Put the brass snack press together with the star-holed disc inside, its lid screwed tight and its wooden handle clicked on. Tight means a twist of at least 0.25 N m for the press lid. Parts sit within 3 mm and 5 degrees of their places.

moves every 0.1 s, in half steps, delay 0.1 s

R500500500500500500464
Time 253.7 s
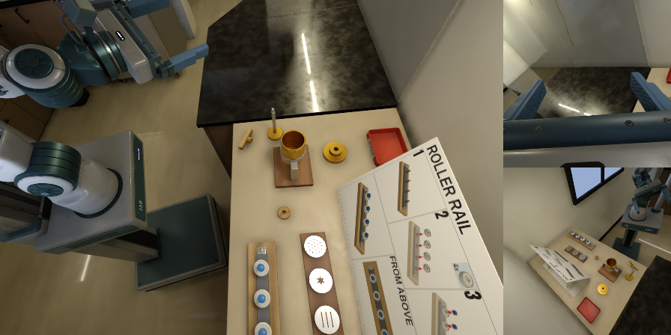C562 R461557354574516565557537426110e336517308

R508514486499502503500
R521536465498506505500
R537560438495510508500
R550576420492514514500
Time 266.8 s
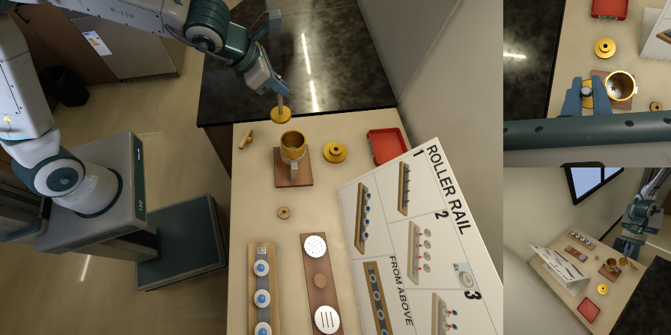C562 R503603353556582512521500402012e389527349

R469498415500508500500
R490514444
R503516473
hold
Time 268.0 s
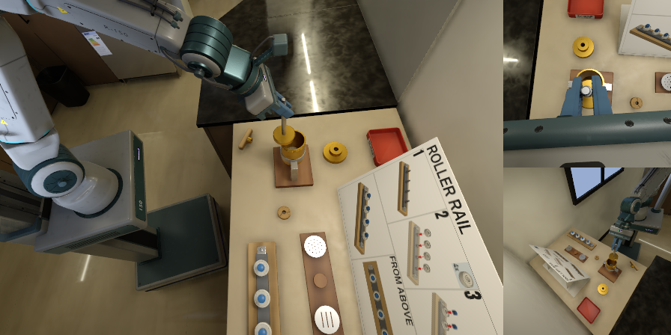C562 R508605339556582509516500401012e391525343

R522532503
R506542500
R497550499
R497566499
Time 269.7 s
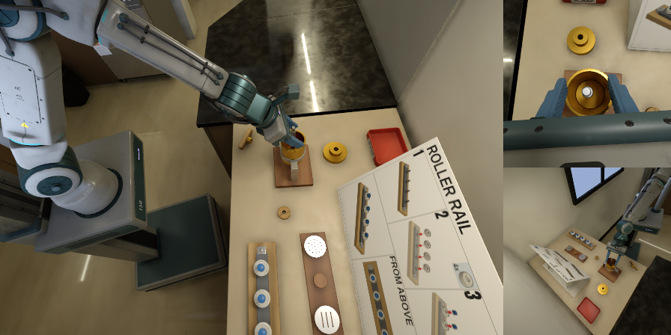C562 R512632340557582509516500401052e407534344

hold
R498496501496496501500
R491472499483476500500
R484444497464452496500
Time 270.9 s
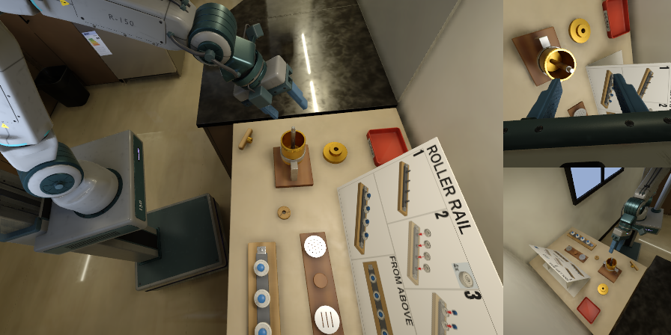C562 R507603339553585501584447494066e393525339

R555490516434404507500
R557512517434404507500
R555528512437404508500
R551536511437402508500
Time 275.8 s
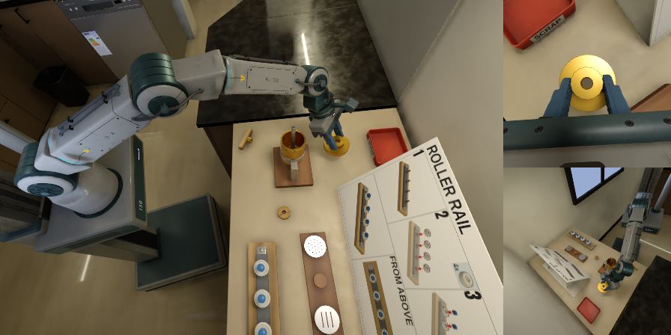C562 R544655349540588476448500414039e442573335

R452368503500550500500
R441372502498558501500
R429380503498558501500
R420390504498552501500
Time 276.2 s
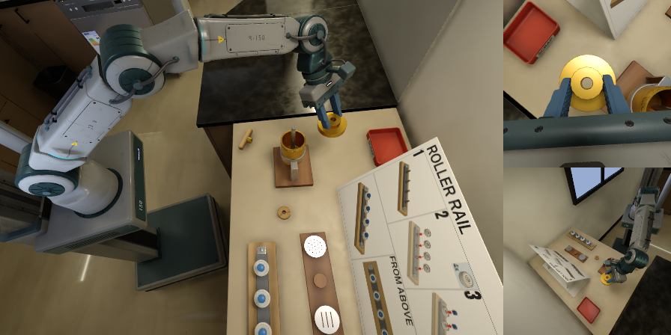C562 R535628349531588465425501434039e435562339

R423416500500540500500
R438446495500524500500
R461476491499512503500
R481492494
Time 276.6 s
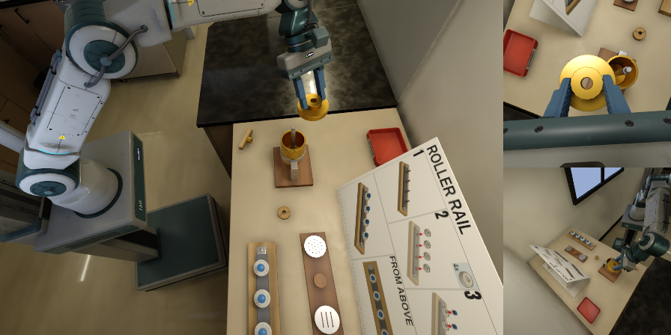C562 R520611349521588458410501457039e427551341

R496500499500502500500
hold
hold
R482500481
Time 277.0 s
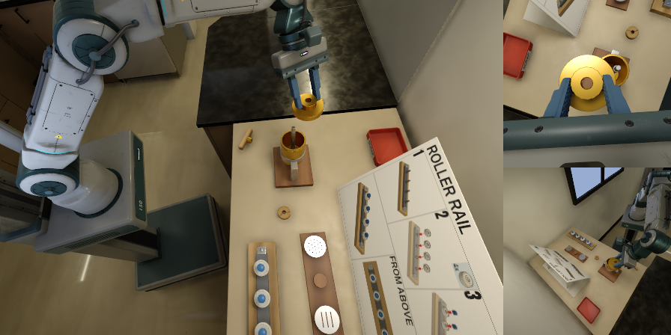C562 R518610349519588457409500459039e426549341

R465502464
R452506451
R456514456
R473526472
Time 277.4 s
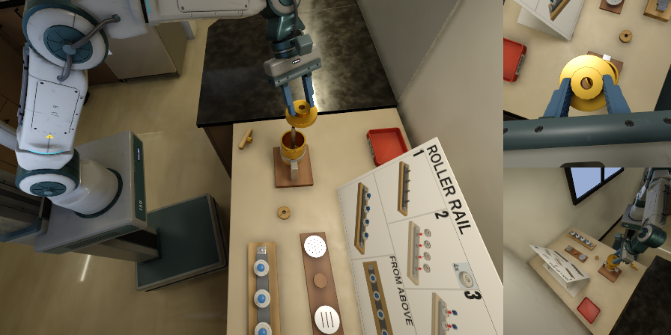C562 R512611343520588458409501459039e421542337

R486530486
R497536497
R498538501
R498526501
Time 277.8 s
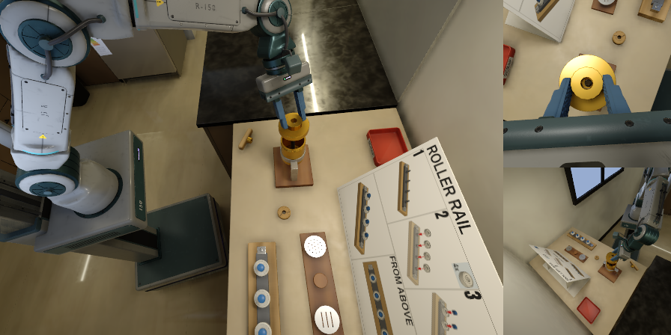C562 R509617339520588457409500459039e418540335

hold
hold
hold
hold
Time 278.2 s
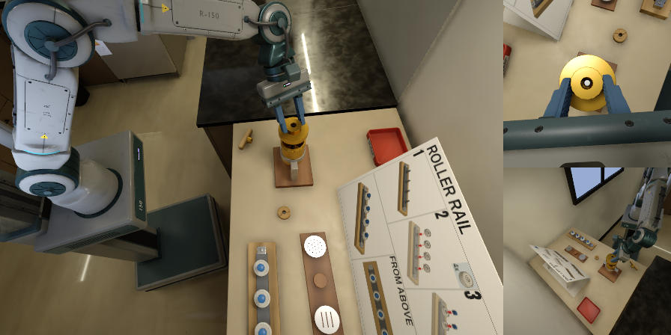C562 R509621339519588457409500459039e419541336

hold
R499502498498500501500
R499510498
R500520500
R500530500
R500534500500494500500
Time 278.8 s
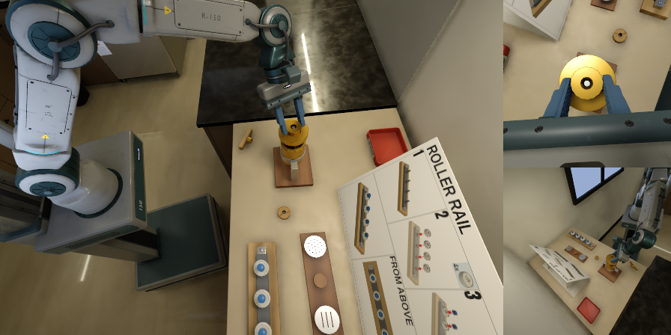C562 R509623339519588457409500459039e420541336

R500530500500468500500
R500518500502440499500
R500508500502416499500
R500504500503402501500
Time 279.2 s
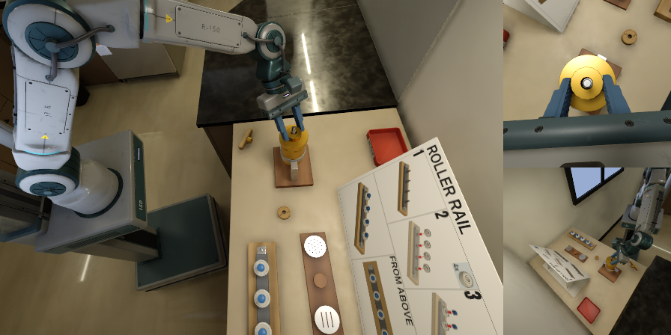C562 R509629339527588462419500441039e418540334

R501502502501396502500
R501500502502396499500
R501502502502408499500
R501504502502424499500
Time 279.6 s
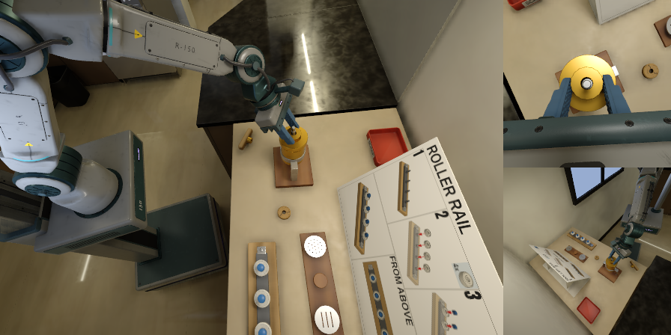C562 R509630339545588488476499403039e412532320

R501506502500450500500
R501508502500472500500
R499506503500488500500
hold
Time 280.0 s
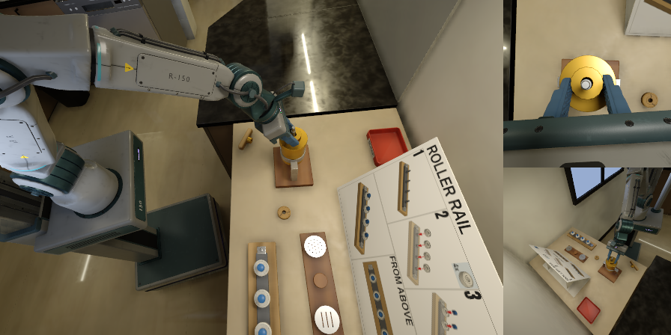C562 R509631339547588506514499401039e413533308

hold
hold
R501504502501532502500
R500504500501568502500
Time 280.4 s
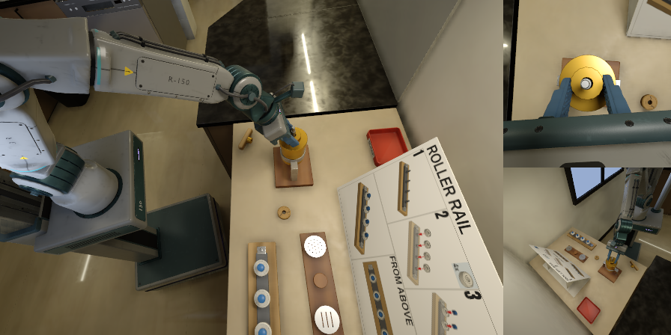C562 R509631339547588507516499401039e413533307

R499504498501598502500
R499504498501612502500
R499504498501622504500
R499504498504626505500
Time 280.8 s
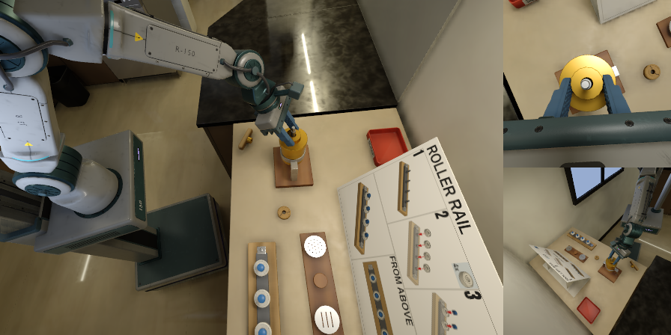C562 R509631339543588481459500409039e413534325

R497504497507628506500
R497504497510628505500
R497504497516628503500
R496504499519628499500
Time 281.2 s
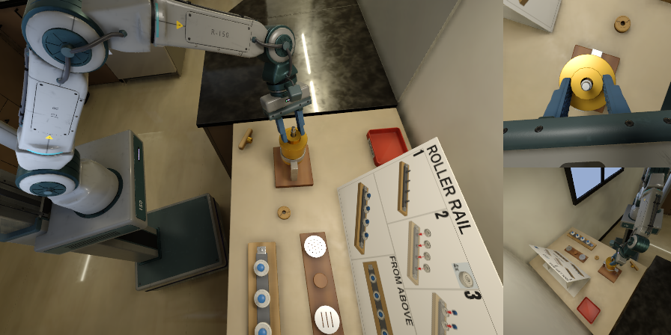C562 R509631339512591461404500472039e424546337

R496504499519628495500
R496504499520628491500
R496504499517628487500
R496504499513628484500
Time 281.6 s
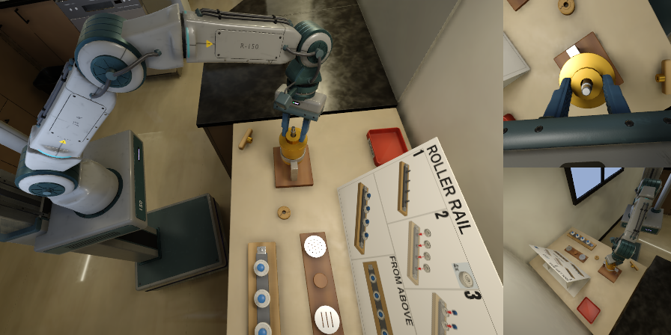C562 R509631339486596477417501556039e433556335

R496504499508628482500
R496504499506628481500
R496504499500628483500
R496504499497628486500
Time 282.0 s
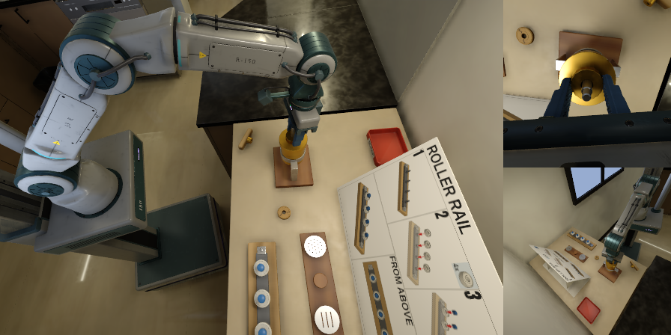C562 R509631339489599498490501599039e431552332

R496504499494628489500e475484537
R496504499493628492500
R496504499492628496500
R496504501496628499500
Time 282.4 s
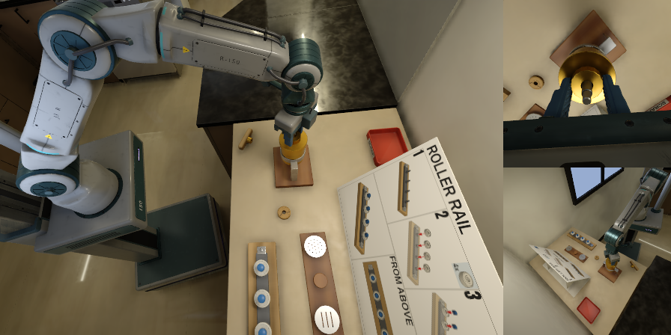C562 R509631339498600503570499572039e426548337

R496504501498628501500
R496504501498628501500
R496504501496628501500
R496504501498628501500
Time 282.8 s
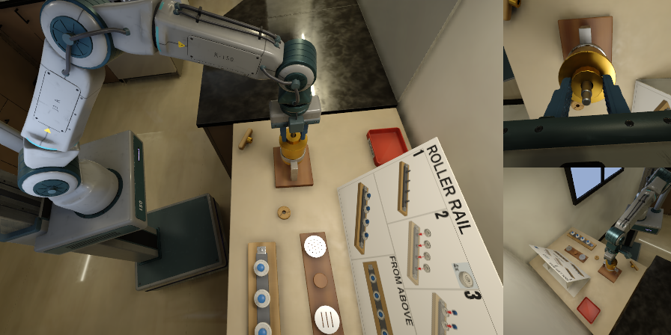C562 R509632339501600502600499493038e424549343

R496504501498628501500
R496504501498628501500
R496504501498628501500
R498504501498626501500
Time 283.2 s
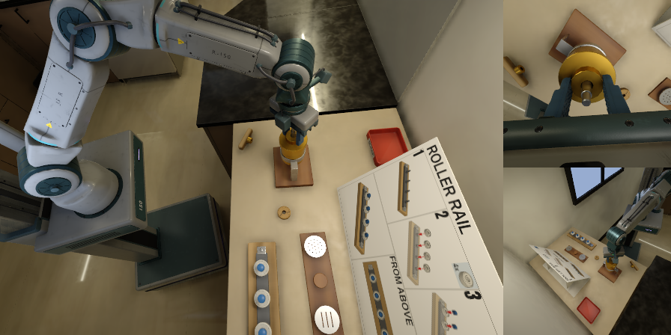C562 R509632339502600501558500419038e423551350

R498504501498598501500
R498504501499566503500e501522527
R497506499499548503500e504536541
R497506497499544503500e508574569
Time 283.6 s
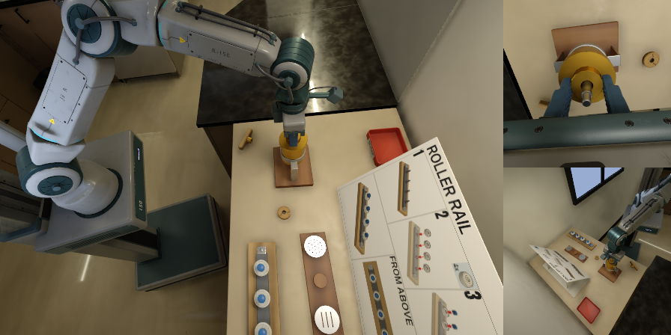C562 R509632339503600500495500400038e423555355

R497504499499532503500e508582569
R497504499498516501500
hold
hold
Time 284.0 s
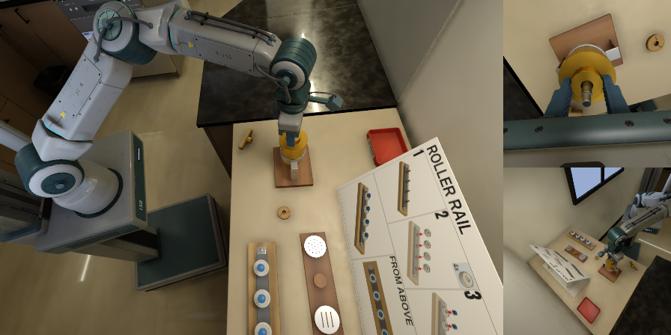C562 R509632339502600500474501403038e424566366

R497506499498502501540
R497506499498502501540
R497506499498502501540
R500498500498500501523
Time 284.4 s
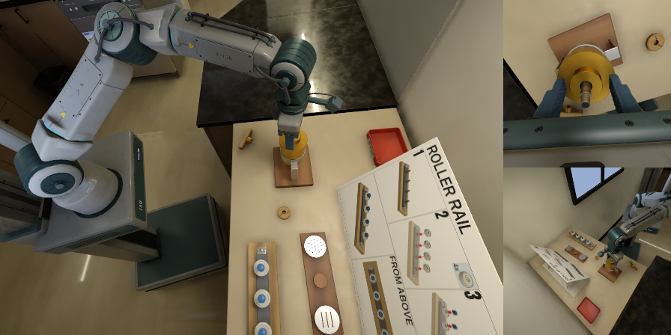C562 R508632339502600500473500404071e424567366

R500498500
hold
R498500501500494500500
R499500503500466500500
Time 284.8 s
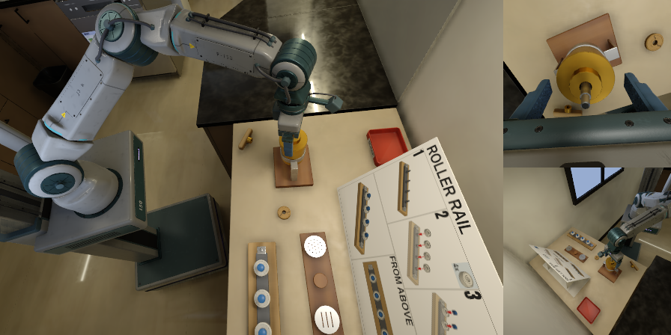C562 R508632339502600499473500404094e424567366

R501500502502432499500
R502498499503402501500e500482483
R501498497501386502500
R500500500500380500500
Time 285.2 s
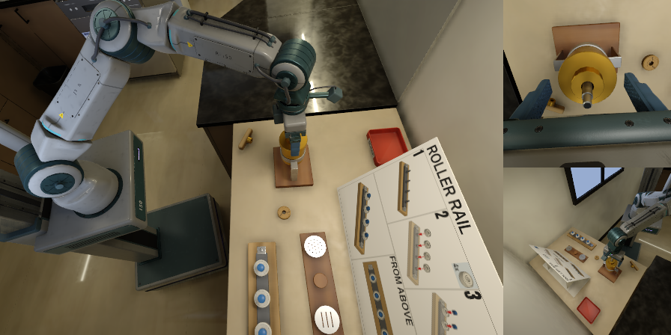C562 R508632339502600500514500401094e424564364

R500500500502378499500
R500500500503378501500e499478475
R500500500501378502500
R500500500500378500500
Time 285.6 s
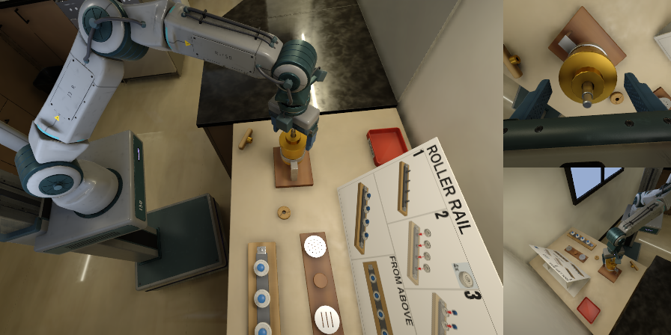C562 R508632339501600502583500444094e424559359

R500498500500378500500
R500498500500378500500e502484476
R501502502500378500500
R500502500500378500500
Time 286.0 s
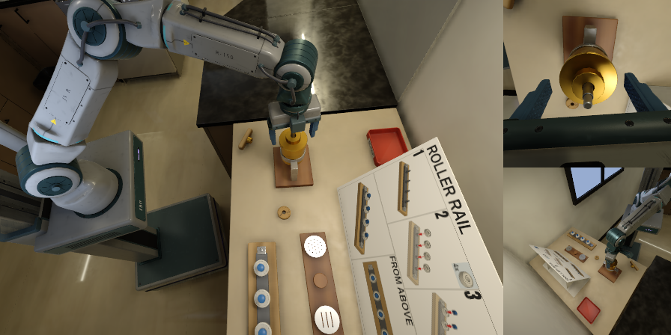C562 R509632339500600501597500526094e424555354

R499502498500378500500
R500502500500378500500e502486476
R501504502500378500500
R500502500501378502500
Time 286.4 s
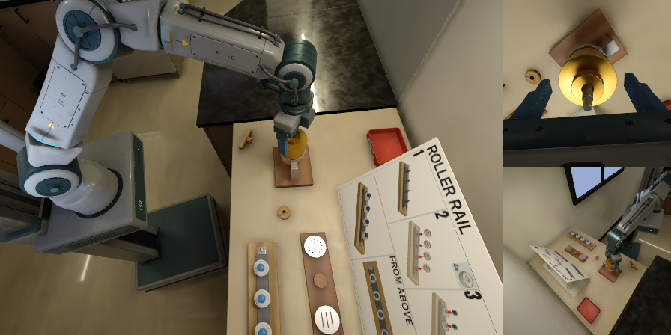C562 R509633339500600500544500590094e424552349

R499502498503378501500
R500504500502378499500e502488476
R498506501502378499500
R499506503500378500500
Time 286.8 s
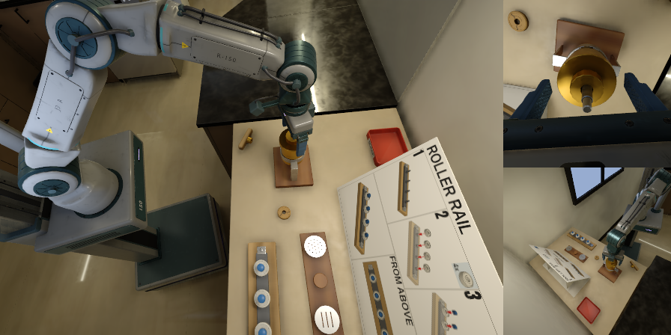C562 R509634339500600500462500592094e425549343

R500504500500378500500
R500504500503378501500
R499504498503378501500
R501504497500378500500e504496475
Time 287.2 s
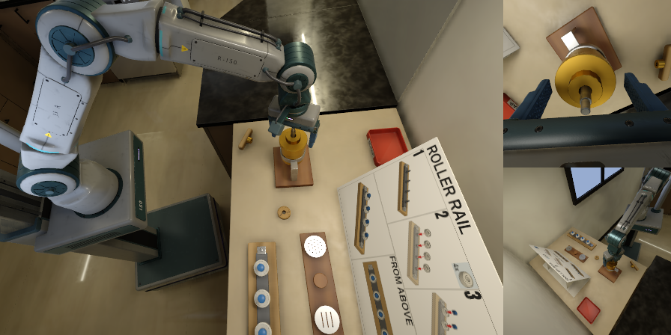C562 R508635339500600500405500532094e425548337

R500504500500378500500
R499504503502378499500
R499502498503378501500
R501502497502378499500
